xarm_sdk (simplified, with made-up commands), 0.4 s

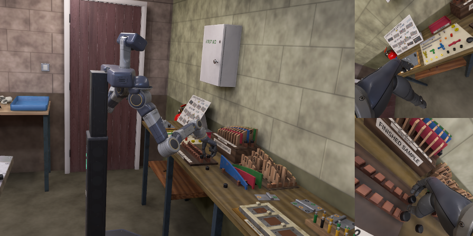R 560 -118 54, 3 -4 -100, 100 9 2, 32, tips 14 23 124, 24 70 125, 6 70 125, -10 41 63, -22 40 56. L 221 611 288, -1 0 -100, -97 -26 1, 96, tips 15 12 123, 21 -106 124, 4 -106 125, -13 -107 122, -28 -104 102. Base. Camera -298 -1874 710, 33 92 -22, 94 -32 7
right.set_servo_cartesian([559.9, -118.4, 54.0, 178.6, 2.1, 94.9])
right.set_gripper_position(282)
right.move_thumb(14.4, 23.4, 124.3)
right.move_index(24.2, 70.4, 125.2)
right.move_middle(6.3, 70.2, 125.3)
right.move_ring(-10.0, 40.6, 63.1)
right.move_little(-22.0, 40.2, 56.3)
left.set_servo_cartesian([221.2, 610.6, 288.5, 179.6, 0.1, -75.0])
left.set_gripper_position(850)
left.move_thumb(15.1, 12.1, 123.1)
left.move_index(21.1, -105.7, 124.2)
left.move_middle(4.0, -106.2, 125.3)
left.move_ring(-12.5, -106.9, 121.5)
left.move_little(-28.1, -104.4, 102.2)
base.move(0.0, 0.0, 0.0)

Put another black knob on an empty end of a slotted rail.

right.set_servo_cartesian([560.3, -118.7, 60.0, 178.6, 2.2, 94.9])
right.set_gripper_position(285)
right.move_thumb(14.6, 23.2, 124.3)
right.move_index(24.2, 70.5, 125.2)
right.move_middle(6.3, 70.3, 125.2)
right.move_ring(-10.0, 40.5, 66.0)
right.move_little(-21.7, 39.9, 58.1)
left.set_servo_cartesian([221.1, 610.6, 288.5, 179.6, 0.1, -75.0])
